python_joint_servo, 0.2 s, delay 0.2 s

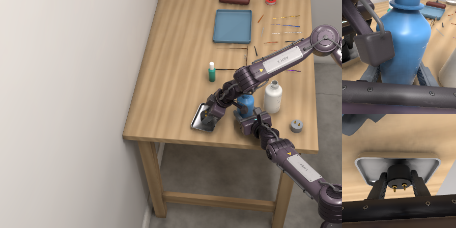R joints -62 137 42 75 -46 4 -40, 687 -397 24, 48 -14 -86, 27 96 0, 44. L joints 80 -20 -109 50 0 0 -88, 540 -400 35, 31 -90 -31, -95 -33 0, 62. Torso joints 564. Camera 732 727 1450, 5 -63 -78, -100 2 -8
right.servo_j([-1.085, 2.396, 0.725, 1.301, -0.804, 0.074, -0.695])
right.gripper.move(0.044)
left.servo_j([1.401, -0.341, -1.897, 0.879, -0.003, -0.001, -1.529])
left.gripper.move(0.062)
torso.move(0.564)

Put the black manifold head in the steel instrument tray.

right.servo_j([-1.087, 2.396, 0.725, 1.300, -0.802, 0.075, -0.694])
right.gripper.move(0.059)
left.servo_j([1.402, -0.342, -1.896, 0.879, -0.005, -0.001, -1.528])
left.gripper.move(0.082)
